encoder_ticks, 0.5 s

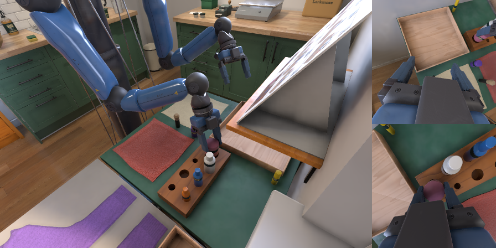R joints -26 13 98 -16 -96 42, 545 -60 84, 35 -13 -93, -34 -94 0, 49. L joints 20 -3 131 30 -98 -38, 480 245 184, 56 -32 -76, -50 -87 0, 94. Torso joints 690. Base. Camera 781 -453 608, -49 55 -68, 79 61 -7
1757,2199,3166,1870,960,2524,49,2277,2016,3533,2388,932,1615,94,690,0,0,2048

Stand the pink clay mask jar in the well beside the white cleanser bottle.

1756,2195,3145,1870,985,2532,42,2277,2016,3533,2388,932,1615,94,690,0,0,2048
